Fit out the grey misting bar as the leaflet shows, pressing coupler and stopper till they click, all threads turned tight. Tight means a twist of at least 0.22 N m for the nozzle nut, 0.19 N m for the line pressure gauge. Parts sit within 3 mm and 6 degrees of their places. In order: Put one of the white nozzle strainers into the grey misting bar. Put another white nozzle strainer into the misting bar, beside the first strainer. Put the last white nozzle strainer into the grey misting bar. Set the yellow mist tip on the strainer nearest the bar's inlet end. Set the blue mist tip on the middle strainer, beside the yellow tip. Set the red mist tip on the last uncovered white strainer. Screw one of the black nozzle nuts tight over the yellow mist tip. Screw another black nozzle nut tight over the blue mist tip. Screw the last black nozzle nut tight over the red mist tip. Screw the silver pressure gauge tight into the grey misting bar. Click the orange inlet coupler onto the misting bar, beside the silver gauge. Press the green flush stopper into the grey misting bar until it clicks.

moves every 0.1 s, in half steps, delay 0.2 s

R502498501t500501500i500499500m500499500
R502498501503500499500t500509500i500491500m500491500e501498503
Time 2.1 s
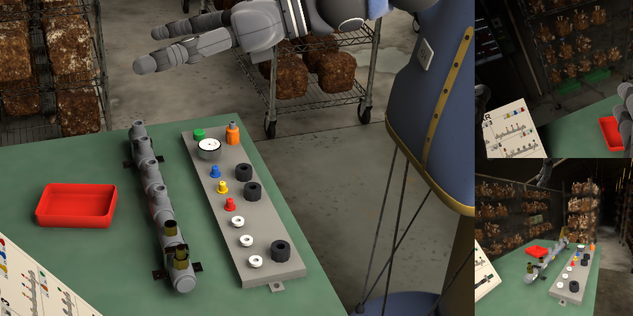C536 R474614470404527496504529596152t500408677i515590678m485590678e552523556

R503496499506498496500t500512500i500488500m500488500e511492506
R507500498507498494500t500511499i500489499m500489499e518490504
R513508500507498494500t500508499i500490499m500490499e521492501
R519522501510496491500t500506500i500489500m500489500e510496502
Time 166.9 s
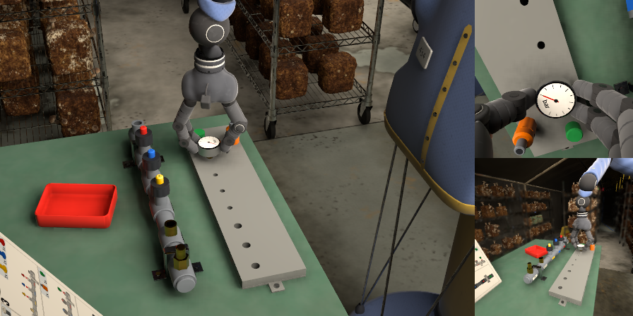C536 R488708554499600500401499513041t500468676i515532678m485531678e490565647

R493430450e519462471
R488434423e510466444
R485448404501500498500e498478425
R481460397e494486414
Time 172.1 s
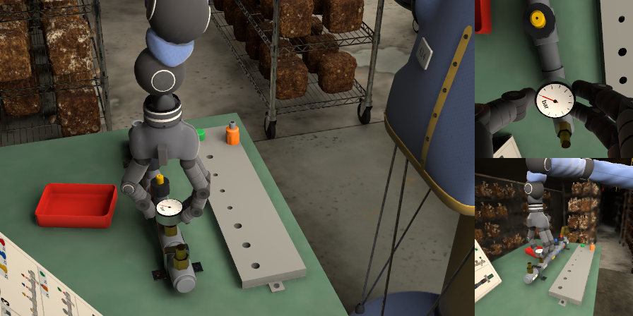C536 R473695483500600499600500494041t500468676i515531678m485530678e473591591

R503498503500588500500e493516502
R503500503501588498500e505486498
R506498502500590500500
R506498502502594501500e497510497
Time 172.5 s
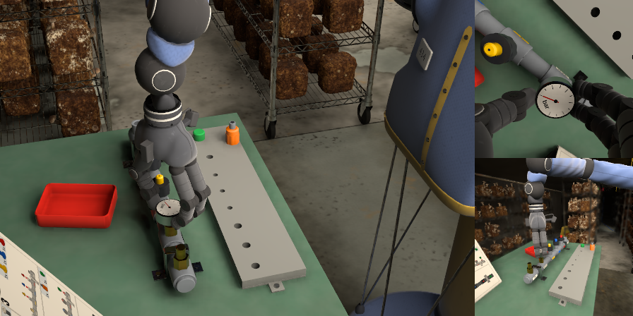C536 R472695483500600499575500434041t500468676i515532678m485531678e473591591

R504498500501598498500e495516496
R504500500501594498500e504492495
R506498500500590500500e504492495
R504498500502588501500
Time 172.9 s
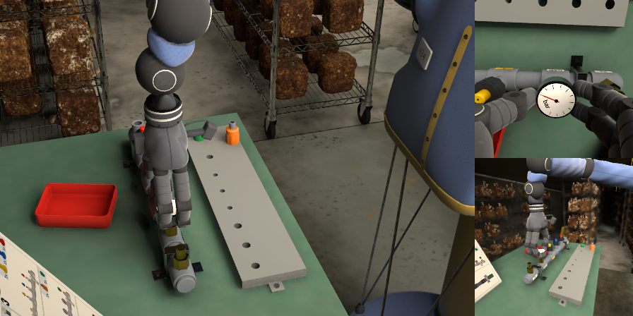C536 R473695484500600499516499401041t500469676i515532678m485531678e474591591

R504498500500588500500e493520497
R504500500500590500500e503492497
R505498498501594498500e505490493
R503498497501596498500
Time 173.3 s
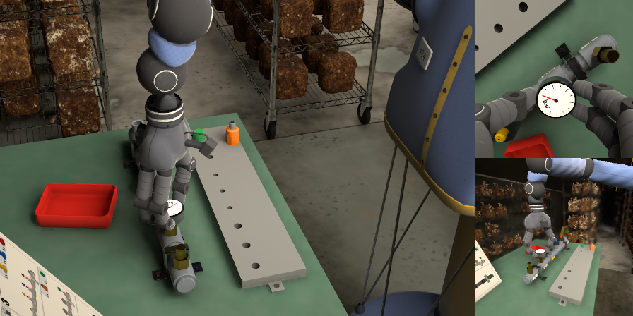C536 R473695484500600500453500412041t500469676i515532678m485531678e474591591

R503498499500566500500
R503498499500528500500
hold
hold
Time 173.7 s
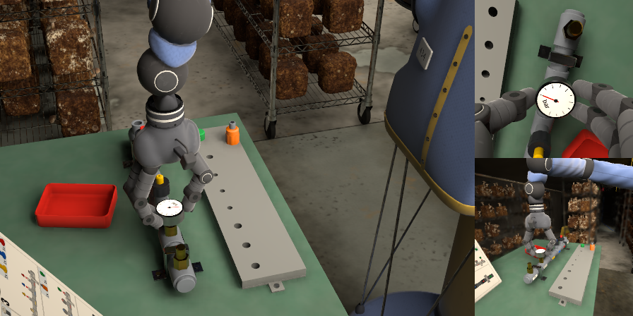C536 R473695483500600500410500456041t500468676i515532678m485531678e473592590

R503498499502504501500t500511497i500491498m500492498e504492495
R503500499502508501500t500504499i500496499m500497499e510476495
R503500499500492500500t500499500i500501500m500501500e510478497
R502498501500466500500t500498500i500502500m500502500e504490500
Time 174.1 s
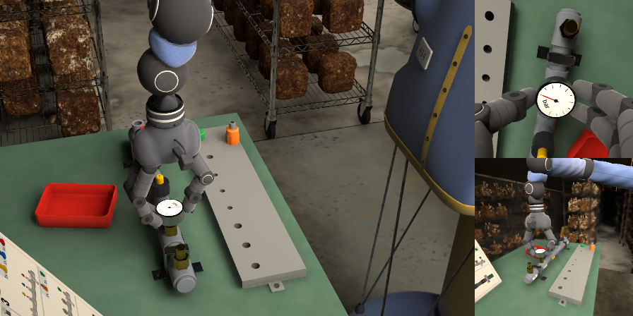C536 R473695483500600500409500459041t500468676i515532678m485531678e474591590

R500498500500436500500t500497500i500503500m500503500
R500498500500412500500t500497500i500503500m500503500
R503498499502400501500t500497500e510476495
R503498499501398503500i500501500m500502500
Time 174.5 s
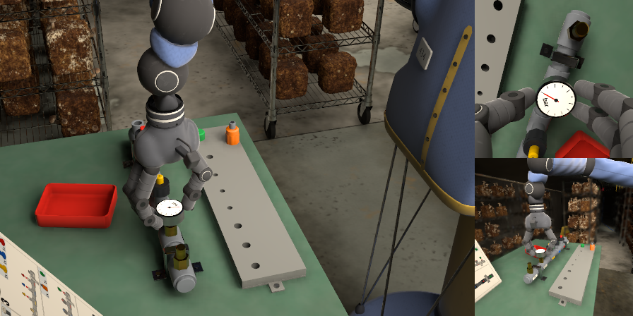C536 R473695484500600500426500433047t500465676i515535678m485534678e476586590

R503496499499398502500t500498500e515470495
R501498498500398500500
R500498500500398500500e515472493
R501498498499398502500
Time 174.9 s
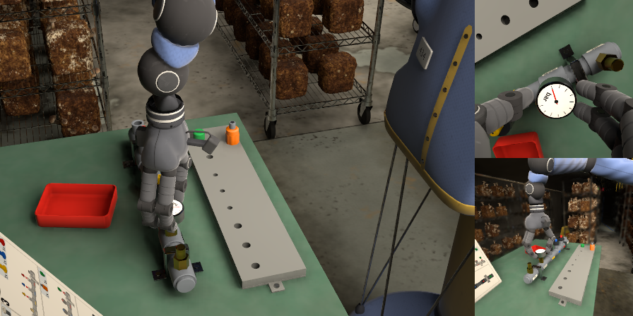C536 R473695484500600500491500400051t500462676i515537678m485536678e479579589

R501496496499398502500
R503498499501398503500e519470490
R503498499501398503500
R501496498500398500500e521468489
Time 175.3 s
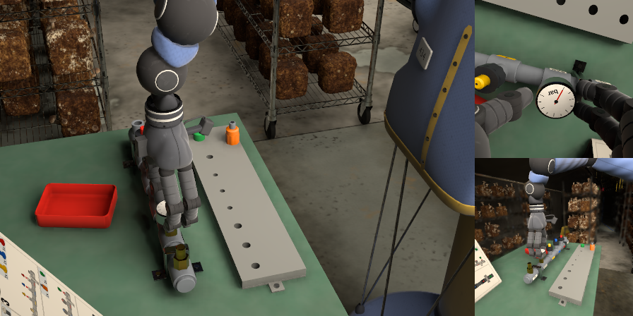C536 R473695484500600499554500416052t500462676i515537678m485536678e482575588

R501498498500398500500
R501498496499398502500
R503498497499398502500e525468484
R503496497499398502500
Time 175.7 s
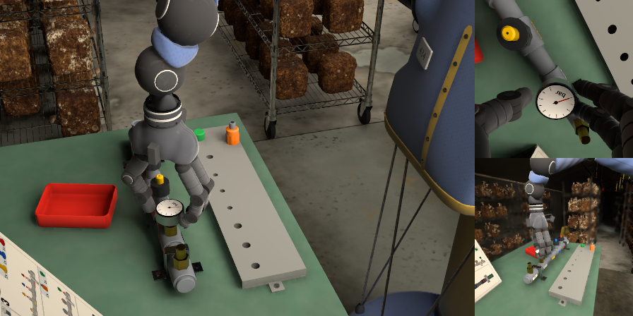C536 R472695484500600499597500476052t500462676i515537678m485536678e487567586

R503496497499398502500
R503498497502398501500e527472478
R503498497502398501500
R503498497499396502500e532468478
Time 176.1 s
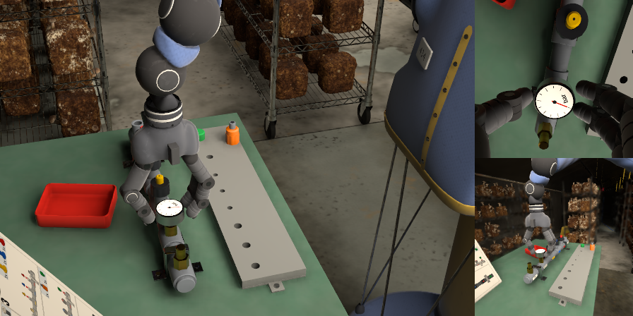C536 R473695483500600499587501549052t500462676i515537678m485536678e492560583

R503498499499394502500
R504496500499392502500
R504498500500394500500e536472473
R504498500500392500500
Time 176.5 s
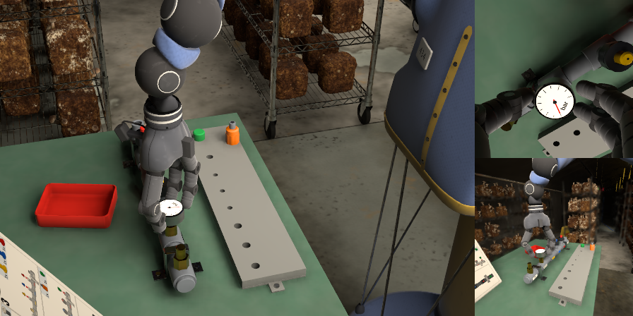C536 R473695483500600499528501596052t500462676i515537678m485536678e500552578

R504498500499392502500
R504498500499394502500
R503498499500394500500e541476464
R503496499500392500500
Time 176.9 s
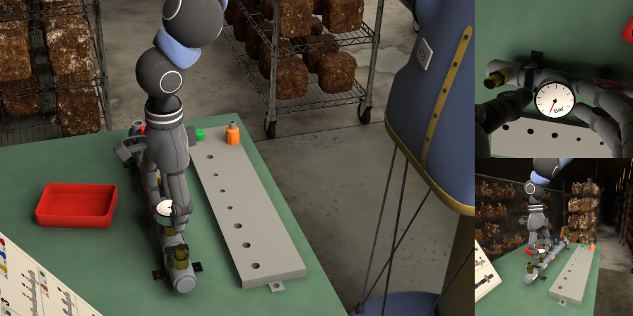C536 R473695483501600500452501587052t500462676i515537678m485536678e508545572

R503496499499392502500
R504498501499392502500
R501498503501404503500
R502498501502442501500
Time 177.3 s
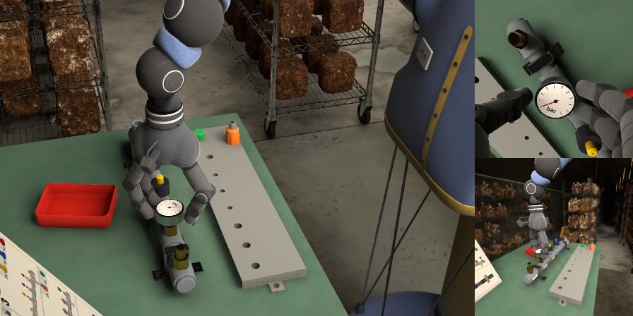C536 R473695483500600500402500517052t500462676i515537678m485536678e520538563

R503498499500480500500
hold
hold
R503498499500518500500t500505500i500495500m500495500e470514518
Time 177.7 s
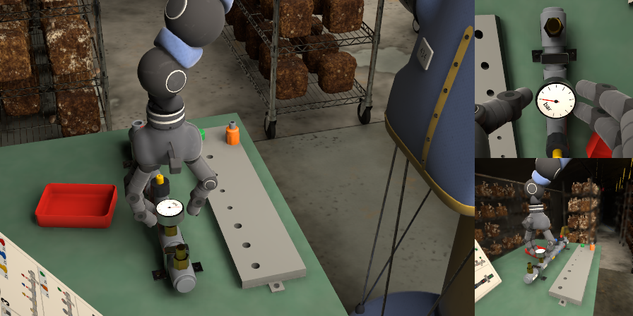C536 R473695483500600500402500482052t500462676i515537678m485536678e523537560

R503498497500538500500t500510500m500490500e437532543
R501498496500568500500t500505500i500495500m500495500e396560572
R503498499500592500500t500501500i500499500m500499500e384578576
R500498500500604500500t500504499i500496499m500496499
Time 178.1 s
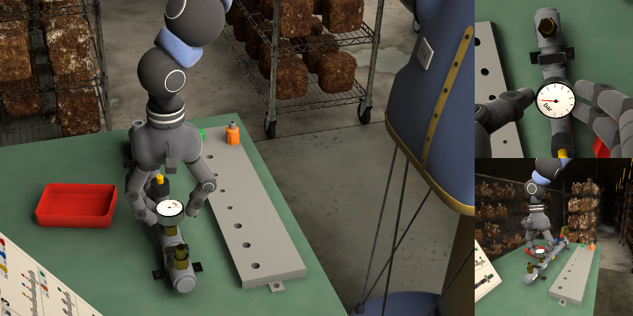C536 R473695483500600500400500501043t500467677i515533678m485532678e511543570

R503498499500606500500t500511497i500493498m500492498
R504496495502608501500t500515495i500490497m500490497
R501498496500608500500
R499498497500608500500t500515496i500489498m500490498
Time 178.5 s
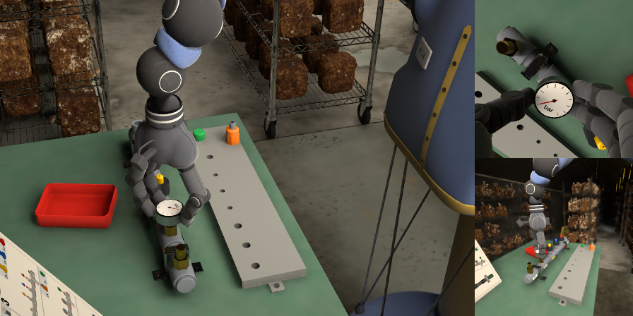C536 R473695483500600499422501562042t500466677i515531678m485530678e499552578

R498496499500606500500t500514496e468538511
R499496497500604500500
R499496497500602500500
R498496499500600500500e472538511
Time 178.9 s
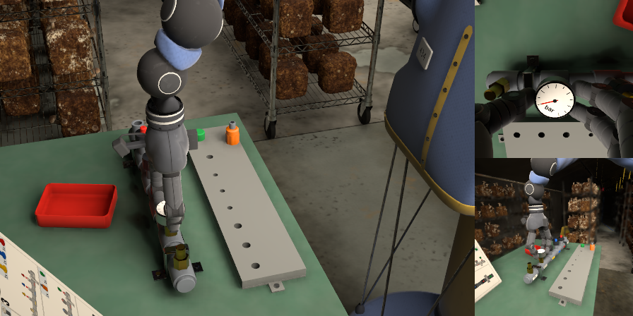C536 R473695483500600500489500599040t500467676i515531678m485530678e492560582

R499498502500602500500
R499496502500602500500e477536511
R499496502500602500500
R499496502500598500500e488518504
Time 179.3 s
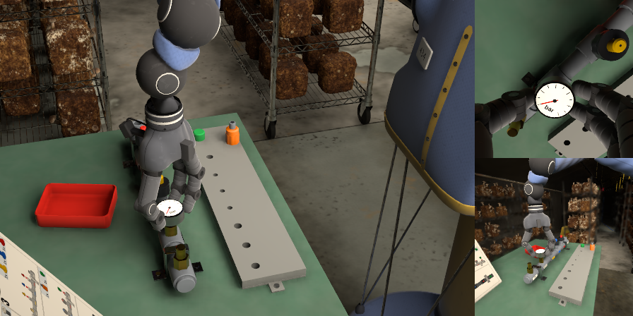C536 R473695483500600500567500574041t500467676i515531678m485530678e485570585

R499498502500590500500
R501498503500588500500e488520504
R500496504500594500500
R502498505502600501500
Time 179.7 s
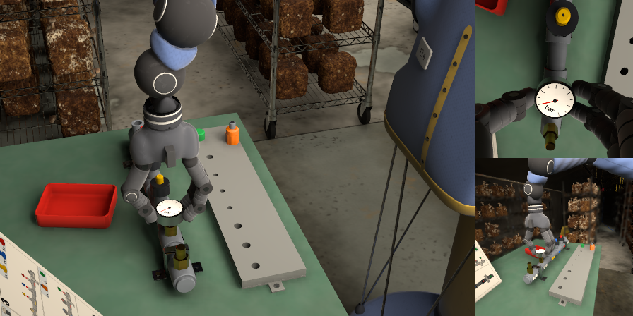C536 R473696483501600500598500522041t500468676i515531678m485530678e483573586

R502498505502600501500
R503496503502600501500e483532504
R505498504500602500500
R506498502500602500500e486530503
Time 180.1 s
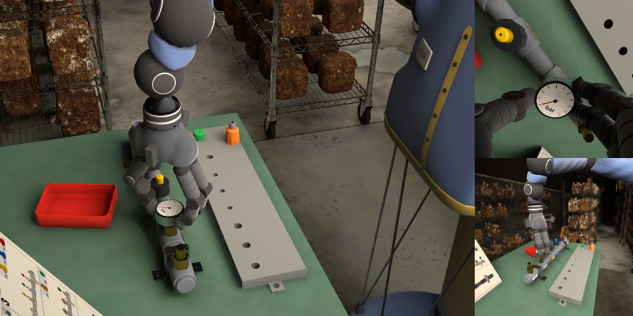C536 R472696483500600500583500444040t500468676i515531678m485531678e478582589

R506498502502602501500
R506496502502600501500
R506496500500600500500e487530500
R506498500501598498500
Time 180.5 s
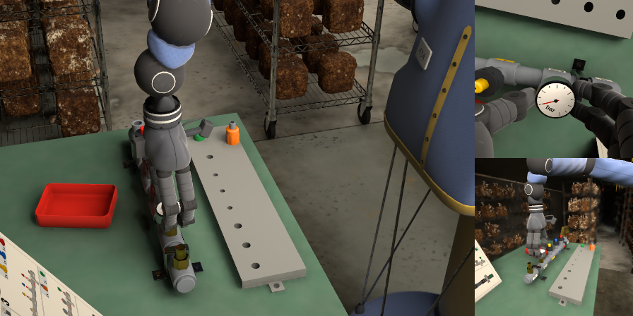C536 R472696484500600500532500405040t500469676i515532678m485531678e476586590

R506498500501596498500e498510495
R507496498502592501500e507486492
R505496498502590501500e503494493
R505496498501592498500
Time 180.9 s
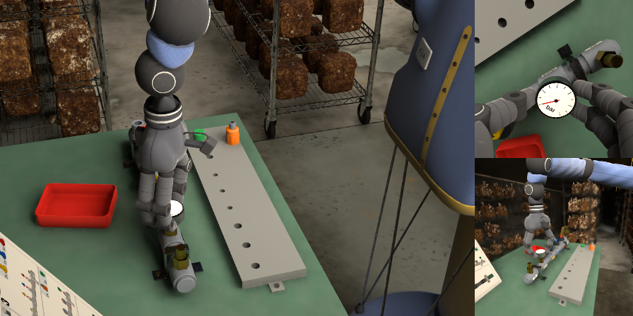C536 R473696484500600500453500412040t500469676i515532678m485531678e474590590

R505496498501588498500e492524499
R503498497500556500500
hold
R503496499
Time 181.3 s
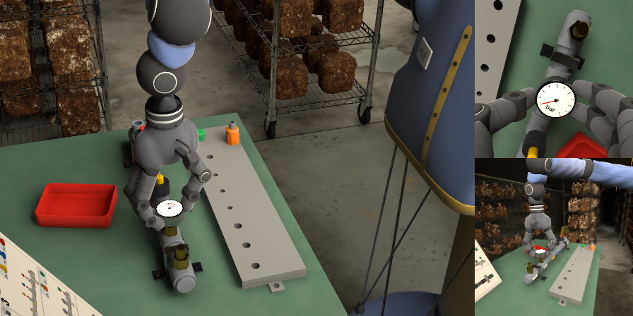C536 R473696484500600500412500452040t500468676i515532678m485531678e473592590

hold
R503496499501502498500t500510498i500491498m500492498
R503496499501506498500t500503499i500497499m500497499e502494494
R503496499500506500500t500499500i500501500m500501500e508480495
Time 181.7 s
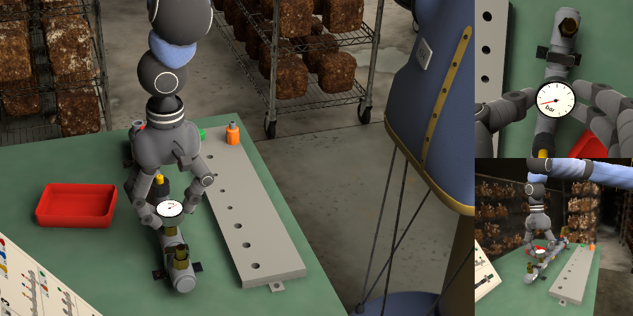C536 R473696484500600500408500460040t500468676i515532678m485531678e473593590

R504496500502490501500t500498500i500502500m500502500e508480495
R504498500500468500500t500498500i500503500m500503500
R503498499500440500500t500496500i500504500m500504500
R500498500499416502500
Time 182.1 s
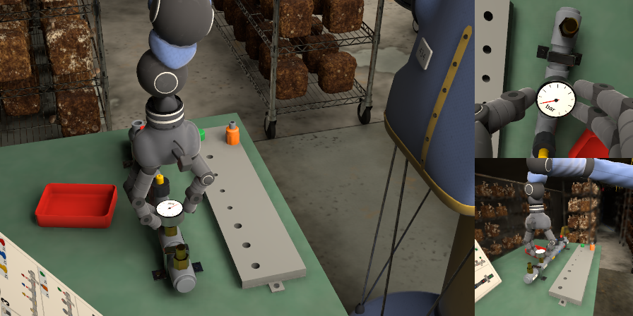C536 R473695484500600500410500457045t500466677i515534678m485533678e474589590

R501498498501402503500m500503500e510476495
R503498499502398501500i500500499m500501500
R503498499502398501500i500499500e515472495
R500498500500398500500
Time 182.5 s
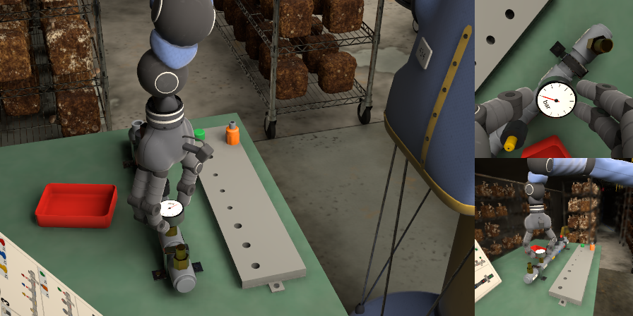C536 R473696484500600500452500412052t500463677i515537678m485536678e476586589

R501496498500398500500e515470495
R501496498499398502500
R501498498499398502500e518468492
R501498498499398502500
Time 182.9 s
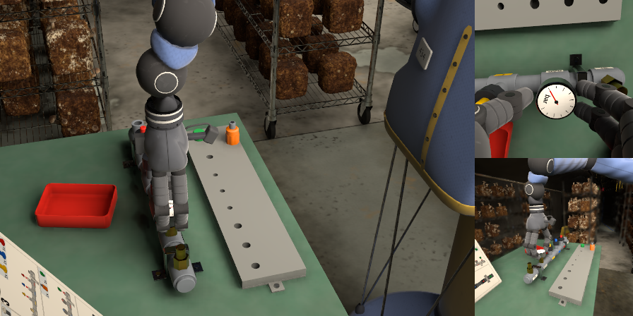C536 R473695484500600500533500406052t500462677i515536678m485537678e480577588

R501496496501398503500
R501498498501396503500e519470488
R503498497500398500500
R503496497500400500500e521470489
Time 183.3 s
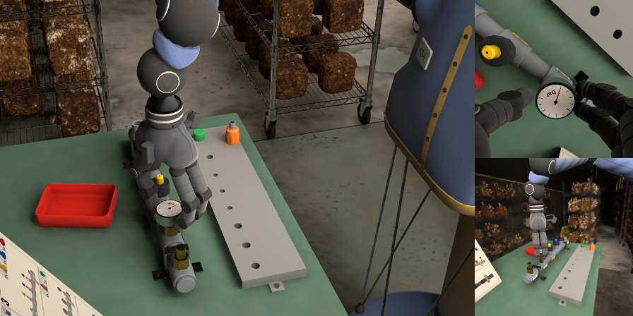C536 R473696483499600500584501446052t500462677i515536678m485537678e483572587

R503498499502398501500
R503498499501398503500
R503498497499398502500e525470486
R501496496500398500500
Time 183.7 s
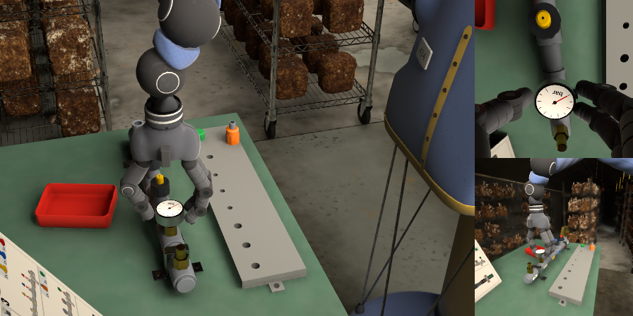C536 R473696483500600500598500519052t500462677i515536678m485537678e488565584

R503496497500398500500
R503498499499398502500e528470483
R504498500499394502500
R505496498500392500500
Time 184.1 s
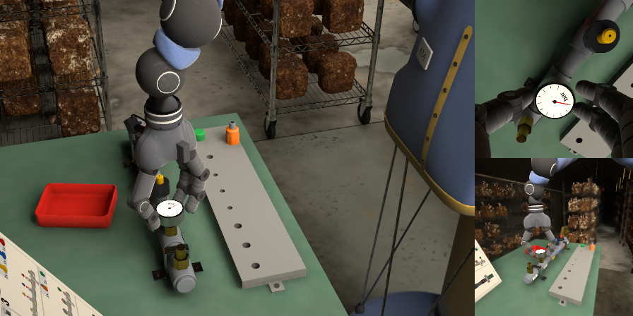C536 R473696483500600499559501581052t500462677i515536678m485537678e494558581

R505498498500392500500e534470472
R503498499499394502500
R504498500499394502500
R504498500499394502500
